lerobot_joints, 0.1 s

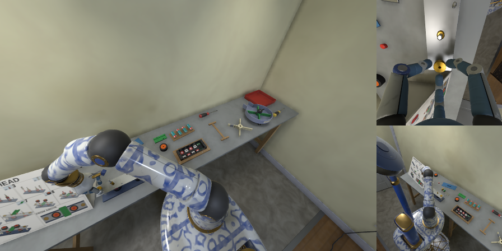R joints -43 52 16 78 -20 54 -85, 411 432 103, 5 -5 -100, -87 49 -7, 33, tips 0 -25 146, 21 12 146, -21 12 146. Torso joints 581. Base. Camera 10 113 805, 59 -32 -74, -48 -88 0
{"j1.pos": -43.1, "j2.pos": 51.5, "j3.pos": 15.5, "j4.pos": 78.1, "j5.pos": -20.0, "j6.pos": 53.7, "j7.pos": -85.2, "grip.pos": 23, "thumb_x.pos": 0.0, "thumb_y.pos": -25.0, "thumb_z.pos": 146.2, "index_x.pos": 21.4, "index_y.pos": 12.1, "index_z.pos": 146.2, "middle_x.pos": -21.3, "middle_y.pos": 12.2, "middle_z.pos": 146.2, "t1.pos": 581.2, "forward.pos": 0.0, "left.pos": 0.0, "turn_left.pos": 0.0}

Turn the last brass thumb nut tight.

{"j1.pos": -39.5, "j2.pos": 53.0, "j3.pos": 21.5, "j4.pos": 78.7, "j5.pos": -26.2, "j6.pos": 53.7, "j7.pos": -107.9, "grip.pos": 21, "thumb_x.pos": 0.0, "thumb_y.pos": -22.9, "thumb_z.pos": 146.2, "index_x.pos": 19.4, "index_y.pos": 11.1, "index_z.pos": 146.2, "middle_x.pos": -19.3, "middle_y.pos": 11.2, "middle_z.pos": 146.2, "t1.pos": 581.2, "forward.pos": 0.0, "left.pos": 0.0, "turn_left.pos": 0.0}
